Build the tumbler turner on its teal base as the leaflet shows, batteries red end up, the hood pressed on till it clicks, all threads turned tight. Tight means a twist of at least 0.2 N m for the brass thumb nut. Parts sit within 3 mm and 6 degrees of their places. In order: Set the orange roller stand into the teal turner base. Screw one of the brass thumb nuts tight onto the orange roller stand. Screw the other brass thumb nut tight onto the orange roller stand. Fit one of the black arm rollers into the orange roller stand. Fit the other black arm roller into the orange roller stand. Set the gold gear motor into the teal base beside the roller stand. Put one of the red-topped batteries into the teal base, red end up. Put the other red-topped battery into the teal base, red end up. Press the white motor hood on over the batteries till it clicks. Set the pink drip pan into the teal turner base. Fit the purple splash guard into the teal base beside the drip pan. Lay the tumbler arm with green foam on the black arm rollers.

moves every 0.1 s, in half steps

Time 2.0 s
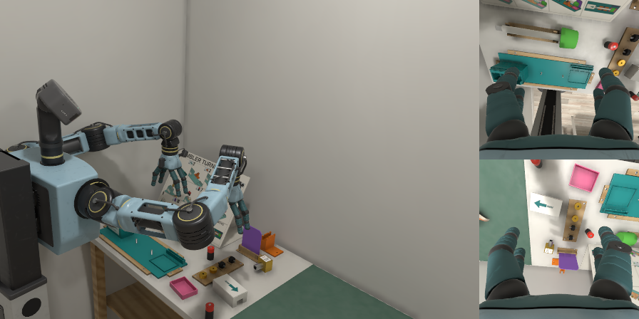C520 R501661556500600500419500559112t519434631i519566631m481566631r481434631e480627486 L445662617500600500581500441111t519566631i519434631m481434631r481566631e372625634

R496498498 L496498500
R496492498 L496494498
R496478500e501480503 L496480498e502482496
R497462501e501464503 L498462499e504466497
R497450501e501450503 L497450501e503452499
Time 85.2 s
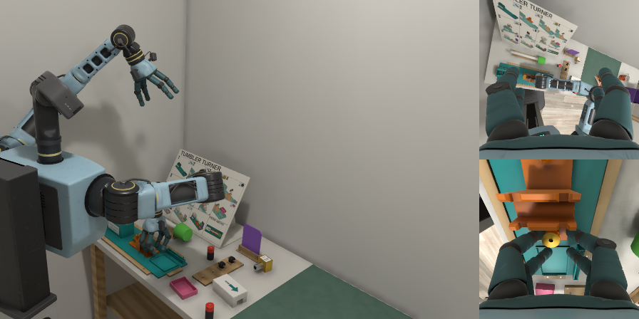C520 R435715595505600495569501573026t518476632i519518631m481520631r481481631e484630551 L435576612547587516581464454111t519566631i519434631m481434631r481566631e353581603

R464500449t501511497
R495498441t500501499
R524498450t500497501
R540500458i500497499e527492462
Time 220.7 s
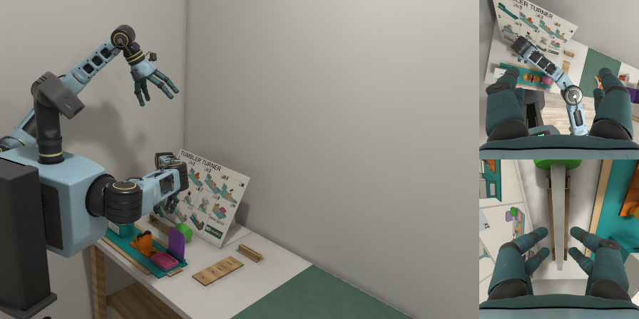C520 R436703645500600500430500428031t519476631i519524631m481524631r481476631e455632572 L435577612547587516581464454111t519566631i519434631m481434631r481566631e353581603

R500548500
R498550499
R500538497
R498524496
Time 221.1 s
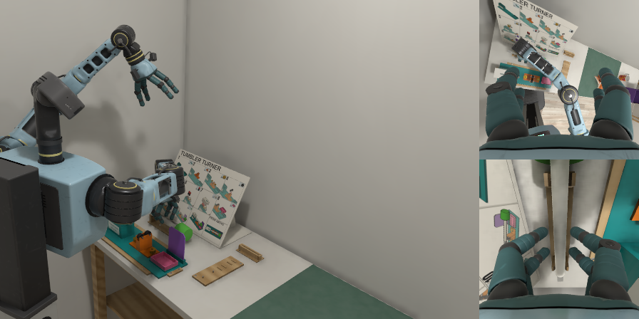C520 R436711645501600500431500428031t519476631i519524631m481524631r481476631e452637572 L435577613547587516581464454111t519566631i519434631m481434631r481566631e353581603

hold
R500504497
hold
Rt500504500i500495500m500494500r500505500
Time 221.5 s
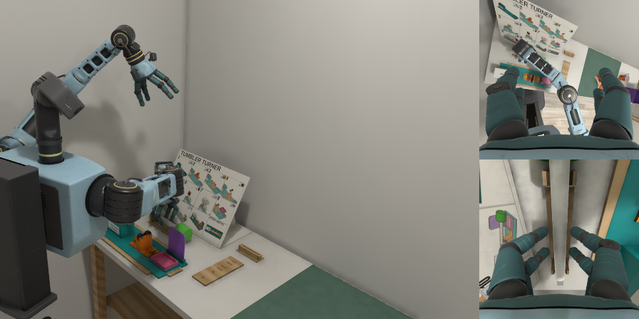C520 R436712645501600500431501428031t519476631i519524631m481524631r481476631e451638572 L435577612547587516581464453111t519566631i519434631m481434631r481566631e353581603

hold
Rt500504500i500495500r500505500
Rt500504500i500495500m500495500r500505500
Rt500504500i500495500r500505500
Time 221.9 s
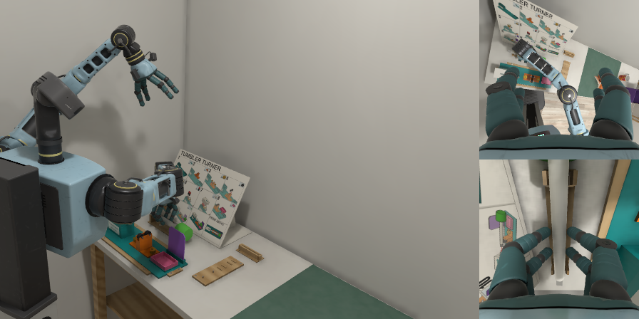C520 R436712645501600500431501428023t519480631i519519631m481518631r481481631e451638572 L435577613547587516581464453111t519566631i519434631m481434631r481566631e353581603

Rt500502501i500499500m500499500r500501500
Rt500502499i500495498m500494498r500505498
Rt500505498i500489496m500488496r500511496
Rt500509496i500484493m500483493r500517493
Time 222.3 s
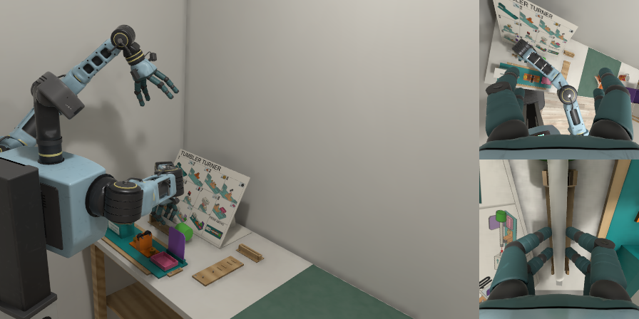C520 R436712645501600500431501428017t519483631i519516631m481516631r481483631e451638572 L435577612547587516581464453111t519566631i519434631m481434631r481566631e353581603

Ri500486494
Ri500487495
Rm500486494
Rr500514494
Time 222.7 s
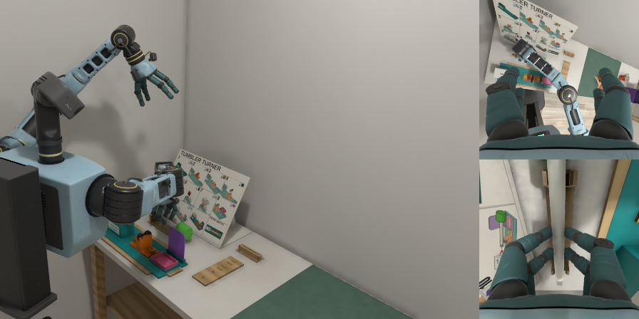C520 R436712645501600500431501428012t519485630i519513630m481514630r481485630e451638572 L435577613547587516581464453111t519566631i519434631m481434631r481566631e353581603

hold
hold
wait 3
R501496496
Ri500491496
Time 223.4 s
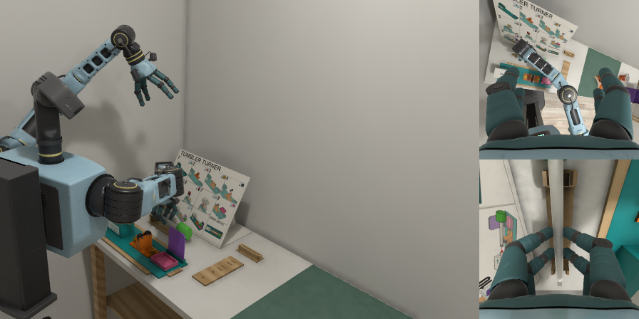C520 R436712645501600500431501428010t519486629i519512629m481512630r481487630e451638572 L435577613547587516581464453111t519566631i519434631m481434631r481566631e353581603

hold
R498498496
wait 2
R498474496e502482504
R499448494
